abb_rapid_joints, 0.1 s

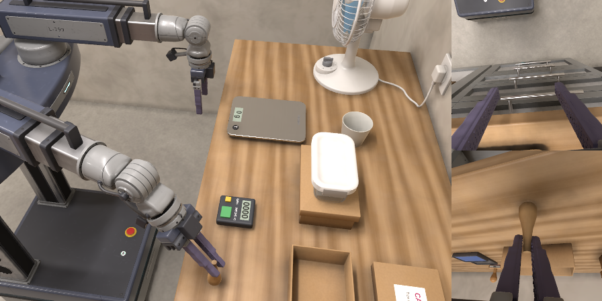R joints 20 35 49 0 -50 0, 649 -386 963, 60 -22 -77, 34 94 0, 12. L joints 0 10 56 0 -90 0, 516 170 907, 0 0 -100, 0 100 0, 80. Torso joints 656. Camera 722 -734 1690, -10 67 -74, 99 14 0
T_ROB_R: MoveAbsJ [19.8,35.0,48.8,-0.1,-50.0,0.2], vmax, fine, tool0;
T_ROB_R: g_MoveTo 11.7;
T_ROB_L: MoveAbsJ [0.0,9.7,56.1,0.0,-90.0,0.0], vmax, fine, tool0;
T_ROB_L: g_MoveTo 80.0;
Set_torso [656.1];

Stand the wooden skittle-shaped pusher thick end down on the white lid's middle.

T_ROB_R: MoveAbsJ [19.3,31.8,45.7,-0.3,-48.2,0.3], vmax, fine, tool0;
T_ROB_R: g_MoveTo 8.8;
